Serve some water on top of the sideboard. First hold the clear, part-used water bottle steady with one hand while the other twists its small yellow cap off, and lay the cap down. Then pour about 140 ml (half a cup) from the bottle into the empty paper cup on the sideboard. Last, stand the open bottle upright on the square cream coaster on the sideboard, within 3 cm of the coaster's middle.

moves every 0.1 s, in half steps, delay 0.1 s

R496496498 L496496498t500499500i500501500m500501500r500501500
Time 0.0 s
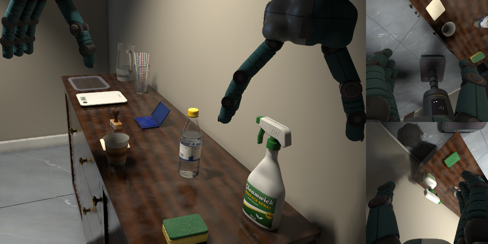C522 R551557398500600500406500534202t500381732i537616735m500616735r463616735e509416307 L411548473500600500594500465202t500620732i537383734m500383734r463383734e352409391

R494494504500508500500t500506500i500494500m500494500r500494500 L504502498t500494500i500506500m500506500r500506500
R490490512500522500500t500511500i500489500m500489500r500489500 L516512496502502496500t500488500i500512500m500512500r500512500
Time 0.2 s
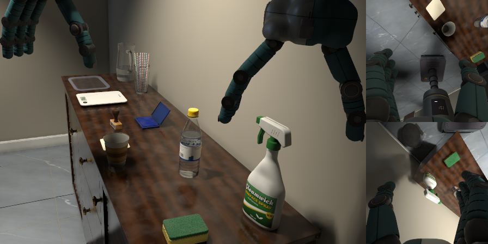C522 R551557398500600500406500535202t500381732i537616735m500616735r463616735e509416307 L411548473500600500594500465202t500619732i537384735m500384735r463384735e352409391

R485488524500540500500t500511500i500489500m500489500r500489500 L530524493504502494500t500489500i500512500m500512500r500512500
R481486533500554500500t500509499i500489499m500489499r500489499 L540532493506502494500t500490500i500511500m500511500r500511500
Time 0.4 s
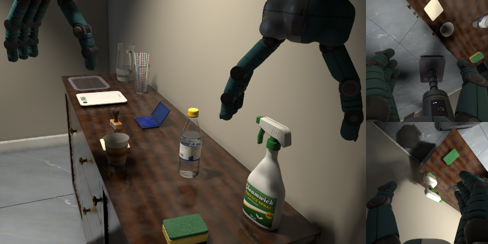C522 R549556400499600500413499550187t500391732i537606735m500606735r463606735e507416310 L414551472502600502594499465186t500609732i537395735m500395735r463395735e353410392

R479482541500564498500t500507499i500489499m500489499r500489499 L552538490508504492500t500493500i500511500m500511500r500511500
R477482545500570498500t500506500i500489500m500489500r500489500 L562544488508504490500t500494500i500511500m500511500r500511500
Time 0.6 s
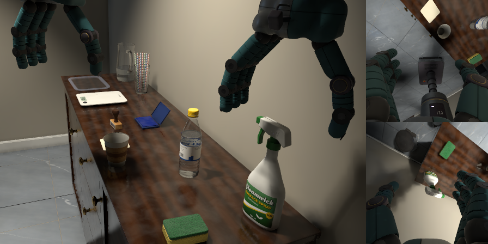C522 R547554405500600500428500570176t500395732i537599735m500599735r463599735e505416313 L420556472504600504593497463176t500605732i537401735m500401735r463401735e356412392

R473482549500572500500t500507500i500488500m500488500r500488500 L568546486510504490500t500494500i500511500m500511500r500511500
R473482549500574500500t500508500i500487500m500487500r500487500 L570550486512506488500t500493500i500511500m500511500r500511500
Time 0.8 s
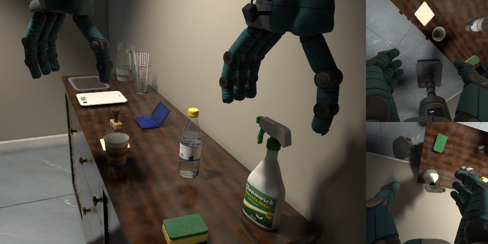C522 R545553409500600500445500583169t500397732i537594734m500594734r463594734e504416316 L426560471507600506593496462168t500602733i537406735m500406735r463406735e358413393

R473484549500574500500t500508500i500488500m500488500r500488500 L572550486514506486500t500492500i500511500m500511500r500511500
R471488551500574500500t500509500i500488500m500488500r500488500 L572548486514506486500t500491499i500511500m500511500r500511500
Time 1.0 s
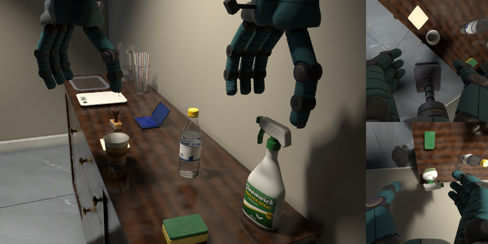C522 R542552416500600499478500598152t500403732i537584734m500584734r463584734e500416323 L436568470512599511591493459154t500597733i537414735m500414735r463414735e364416394

R472488553500574500500t500509499i500488500m500488500r500488500 L572546486514506484500t500491499i500512500m500512500r500512500
R472490555502574500500t500510499i500488500m500488500r500488500 L572548484515508482500t500491499i500512500m500512500r500512500
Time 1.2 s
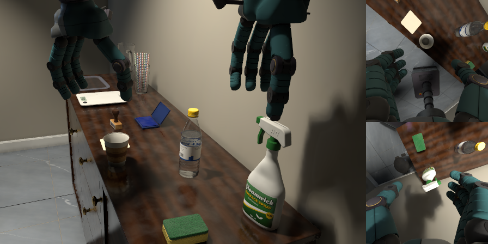C522 R539551422500600499508501600141t500408732i537577734m500577734r463577734e497417328 L445573469517597515590491457142t500591732i537421735m500421735r463421735e368418394

R472492557502574498500t500511500i500488500m500488500r500488500 L574546486517508481500t500490500i500512500m500512500r500512500
R470494557500574498500t500511500i500488500m500488500r500488500 L574544484517508481500t500490500i500505500m500505500r500505500
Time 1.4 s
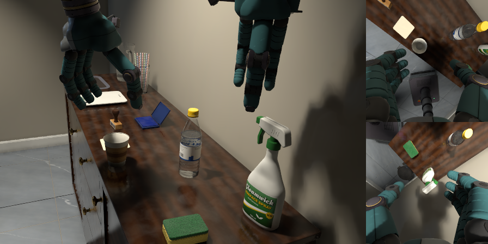C522 R537550426500600499530501596131t500413732i537572734m500572734r463572734e496417331 L451577468522596518588488454132t500588732i537427735m500427735r463427735e369419394

R468496559500574500500t500511500i500488500m500488500r500488500 L574542486519508479500t500489500i500505500m500505500r500505500
R468498563502574500500t500512500i500488500m500488500r500488500 L574542484523510477500t500489500
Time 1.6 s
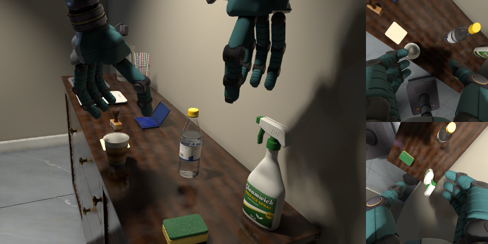C522 R534550433500600499556501583118t500419732i537565734m500565734r463565734e492418337 L460583467529593523586486451123t500582732i537431735m500431735r463431735e374421394

R468502563502574498500t500512500i500488500m500488500r500488500 L574540484527510473500t500489500
R468504563502574498500t500511500i500488500m500488500r500488500e476536559 L574536484529512471500t500494500i500504500m500504500r500504500
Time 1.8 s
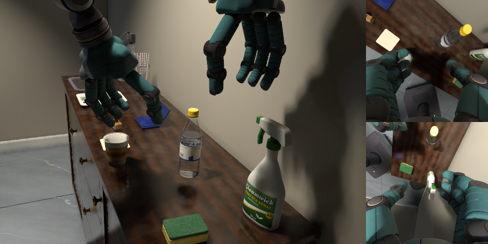C522 R531551440499600499578501563104t500425732i537557734m500557734r463557734e489421343 L469587466537588530582483446115t500576732i537433735m500433735r463433735e380424393

R468506563502574498500t500512500i500488500m500488500r500488500 L568534484531512471500t500499500i500501500m500501500r500501500e591550471
R470508561502574498500t500512500i500488500m500488500r500488500 L558532486533510471500t500499500e601560465
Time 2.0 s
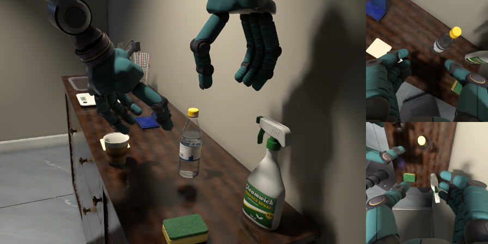C522 R528551447499600498593501538091t500432732i537550735m500550735r463550734e486424349 L478591465547580537578481440109t500572732i537434735m500434735r463434735e388428391

R472512557504574498500t500512500i500488500m500488500r500488500 L548528487535510471500t500497500i500499500m500499500r500499500
R473512551504574498500t500512500i500488500m500488500r500488500 L538526491537508471500t500497500
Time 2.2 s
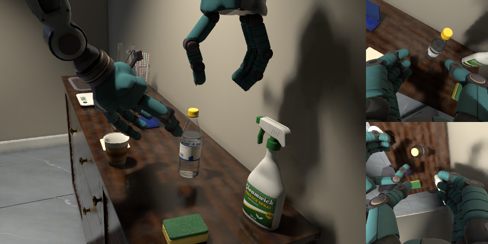C522 R524553453499600498600501509076t500439732i537543734m500543734r463543734e482428355 L484595464557570544573481435109t500572732i537434735m500435735r463435735e398433388

R473514547502574498500t500512500i500495500m500495500r500495500 L530526493537508473500i500499500m500499500r500499500
R475516545502576498500t500512500i500495500m500495500r500495500 L524526495537506473500e566614498
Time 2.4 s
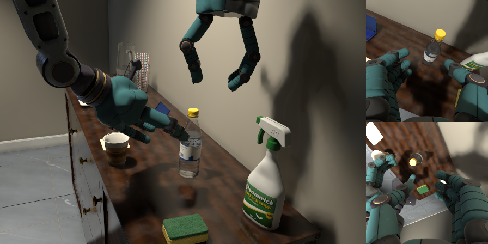C522 R521555460499600499596500473060t500447732i537535735m500535734r463535734e477433363 L490598463567554551568484428107t500570732i537434735m500434735r463434735e410446386

R477520543502576498500t500512500 L520526495537506471500e556626504
R479520539502574500500t500512500 L514526496537506471500e544636511
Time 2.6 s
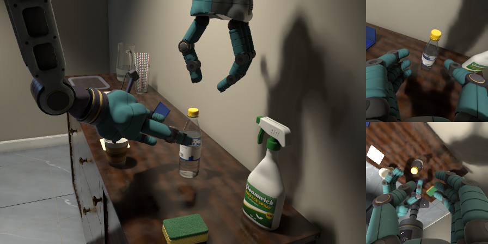C522 R519558465499600499584500446052t500454732i537534734m500534734r463534734e474438368 L493601463573541555564487425107t500570732i537434735m500434735r463434735e416458386

R481522533502574498500t500501500 L510522496535506473500e532638513
R483524529502574498500t500506498i500496499m500496499r500496499 L506522496533504473500e520634513
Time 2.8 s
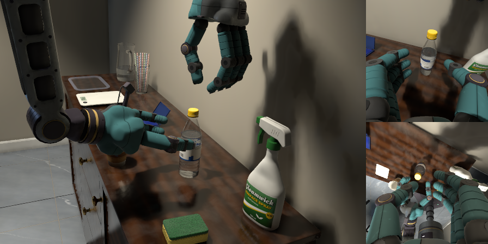C522 R517561469499600499565500424046t500459732i537533734m500533734r463533734e471442371 L494603463577527558561492422107t500570732i537434735m500434735r463434735e419471387

R483522525502566498500t500503500i500499500m500499500r500499500 L500518496529504477500e510628514
R489518520502558498500t500505500r500501500 L498514498525504479500e504610508
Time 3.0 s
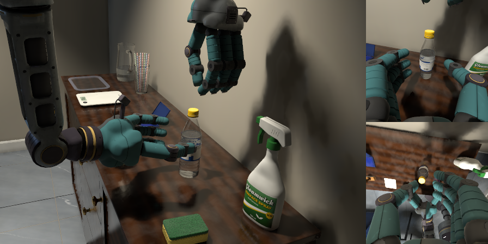C522 R516563471499600499548499412044t500459731i537532734m500532734r463532734e470444373 L495605463579517559560495420107t500570732i537434735m500434735r463434735e420478387

R490514512502544498500t500503501i500502501m500502501r500502501 L498508500520502483500e500588508
R492510506502530500500t500502500i500499500m500499500r500499500 L498508498514500490500
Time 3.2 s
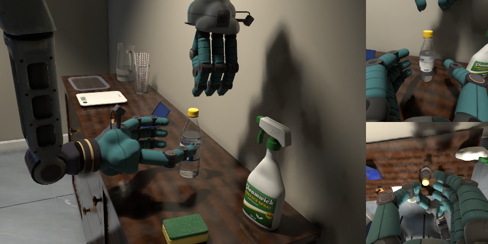C522 R515565474500600499528499404042t500462732i537532734m500532734r463532734e468447375 L495606463581507558558498419107t500570732i537434735m500434735r463434735e421489388

R496500504502518500500t500509498i500496499m500496499r500495499 L498498498510500492500
Rt500502500i500501500m500501500r500501500
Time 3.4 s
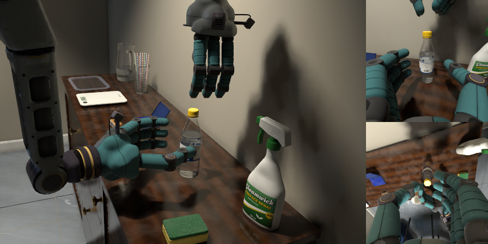C522 R515566475499600500518500402041t500463732i537532735m500532735r463532735e467448376 L496606463581501558558500419107t500570732i537434735m500434735r463434735e421495388

Ri500502500r500502500
hold
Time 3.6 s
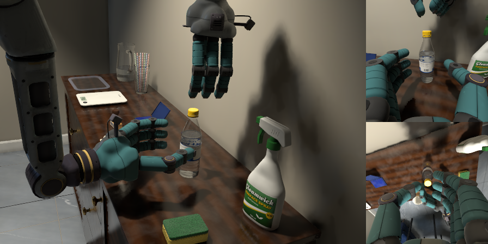C522 R515567475499600500517500401036t500467731i537531734m500531734r463531734e467449377 L495607463581499558558500419107t500570732i537434735m500434735r463434735e421498389

R496494496
hold
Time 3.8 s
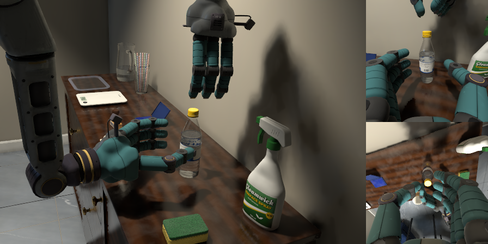C522 R515567474499600500517500401039t500466732i537533734m500533735r463533734e467449377 L495607463581500558558500419107t500570732i537434735m500434735r463434735e420498389

hold
L496492498
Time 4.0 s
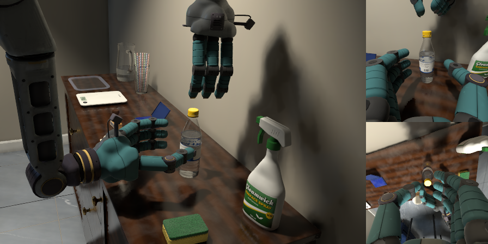C522 R514567474499600500517500402039t500465732i537533734m500533735r463533734e467449377 L495607463581500558558500419107t500570732i537434735m500434735r463434735e421498389

L494492498
hold
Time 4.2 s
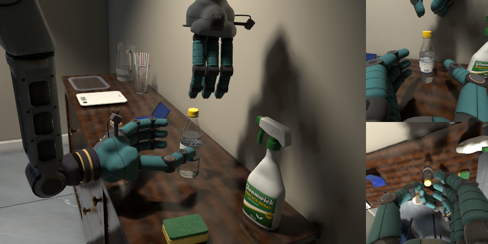C522 R514567474499600500517500402039t500465732i537533734m500533735r463533734e467449377 L495606463581500558558500419107t500570732i537434735m500434735r463434735e420497389

hold
hold
R496500498 L506504504t500495500i500505500m500505500r500505500
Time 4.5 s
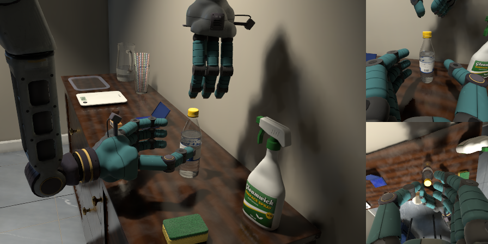C522 R514567474499600500517500402039t500465732i537533734m500533735r463533734e467449377 L495606463581500558558500419107t500570732i537434735m500434735r463434735e420497389

R494506496 L516510510
R492510494 L527516517t500495500i500505500m500505500r500505500
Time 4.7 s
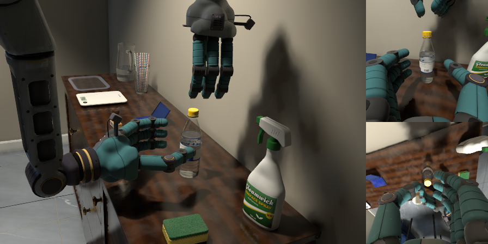C522 R514567474499600500517500402039t500465732i537533734m500533735r463533734e467449377 L495607463581500558558500419106t500569732i537434735m500434735r463434735e420498389

R492512494 L535516523t500495500i500505500m500505500r500505500
R492516494 L535512525t500495500i500505500m500505500r500505500
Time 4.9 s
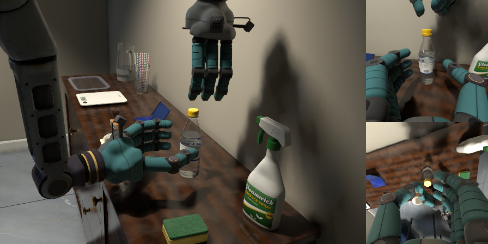C522 R514569474499600500517500402039t500465732i537533734m500533735r463533734e467449377 L499609465581499558558500419099t500566732i537438735m500438735r463438735e420501389

R492520494500500498500 L533506523t500495500i500505500m500505500r500505500e500520496
R492522494 L524502515t500495500i500505500m500505500r500505500e504512492
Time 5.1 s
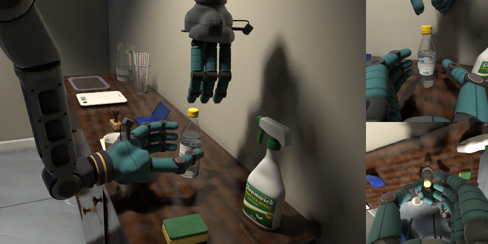C522 R513571474499600500517500402039t500465732i537533734m500533735r463533734e467449377 L503611468581499558558500419094t500563732i537441735m500441735r463441735e420504389

R492520496 L516496510t500495500i500505500m500505500r500505500
R494522496 L504498504t500495500i500505500m500505500r500505500
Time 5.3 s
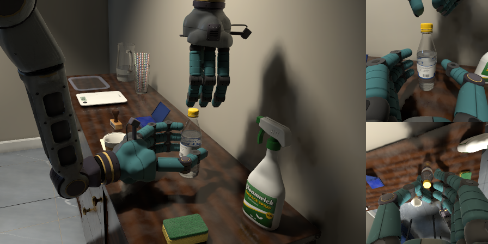C522 R513574473500600500517500402039t500465732i537533734m500533735r463533734e466449377 L507611471581499558558500418087t500560732i537444735m500444735r463444735e420506388

R494524496 L500496502t500495500i500505500m500505500r500505500
R496522496 Lt500495500i500505500m500505500r500505500
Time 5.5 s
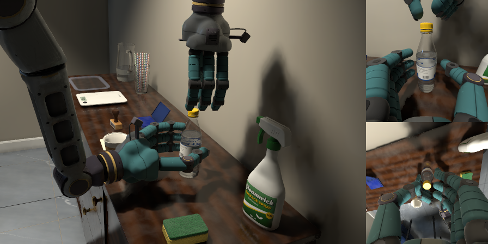C522 R513577473500600500517500402039t500465732i537533734m500533735r463533734e466451378 L507612471581499558558500419082t500557732i537447735m500447735r463447735e420506388

R496518496 Lt500495500i500505500m500505500r500505500
R496514496 Lt500495500i500506500m500506500r500506500
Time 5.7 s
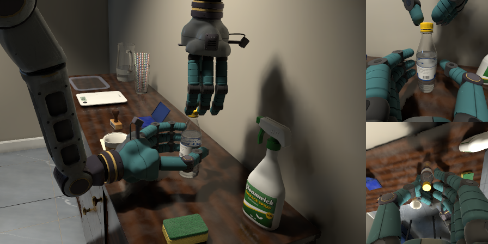C522 R512579473500600500517500402039t500465732i537533734m500533735r463533734e466451378 L507612471581500558558500419078t500555732i537449735m500449735r463449735e420506388

R496510498 Lt500495500i500506500m500506500r500506500
R496506498 Lt500495500i500506500m500506500r500506500
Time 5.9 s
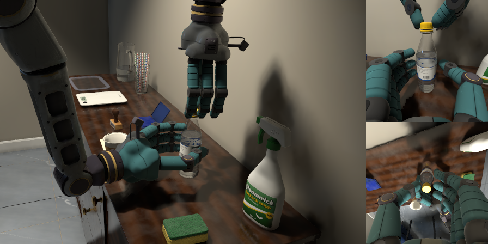C522 R512582473500600500517500402039t500465732i537533734m500533735r463533734e467452379 L507612471581500558558500419071t500552732i537453735m500453735r463453735e420505388

R496504498 Lt500494500i500506500m500506500r500506500
Lt500494500i500506500m500501500r500501500
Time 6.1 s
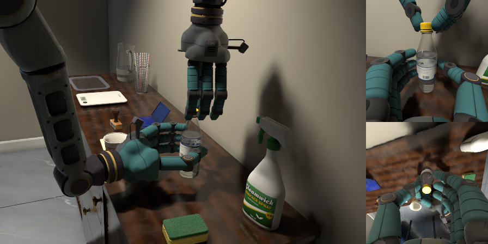C522 R512583473500600500517500402039t500465732i537533734m500533735r463533734e467453379 L507612471581500558558500419066t500550732i537456735m500456735r463456735e420505388

Lt500494500i500506500
Lt500499500i500506500
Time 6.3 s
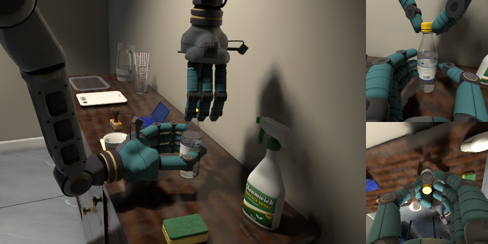C522 R512583473500600500517500402039t500465732i537533734m500533735r463533734e467453379 L507612471581500558558500419061t500547732i537459735m500458735r463458735e420505388

Lt500492498i500505499m500506499r500506499
Lt500483495i500509497m500511497r500511497
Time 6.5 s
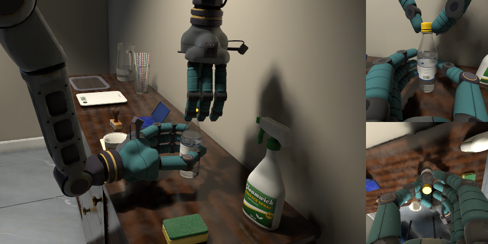C522 R512583473500600500517500402039t500465732i537533734m500533735r463533734e467453379 L507612471581500558558500419061t500546732i537460735m500457735r463456735e420505388

Lt500476493i500512496m500514497r500514497
R496494498 Lt500477493m500512497
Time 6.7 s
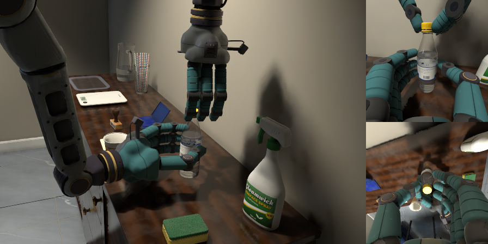C522 R512583473500600500517500402039t500465732i537533734m500533735r463533734e467453379 L507612471581500558558500419058t500545732i537461735m500459735r463458735e420506388

R494492496 Lt500477493i500512496m500512497
Li500512497
